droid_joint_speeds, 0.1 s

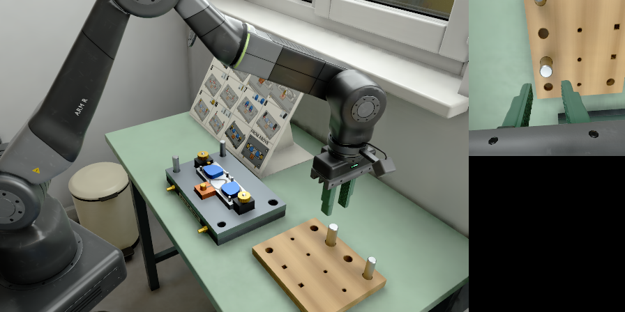R joints 46 46 67 0 67 68, 420 -469 113, 0 1 -100, -91 41 0, 34. Torso joints 355. Camera -166 -630 611, 69 47 -56, 56 -83 0

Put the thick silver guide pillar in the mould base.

[0.00, 0.08, 0.03, 0.00, -0.11, 0.00, 0.69, 0.000]
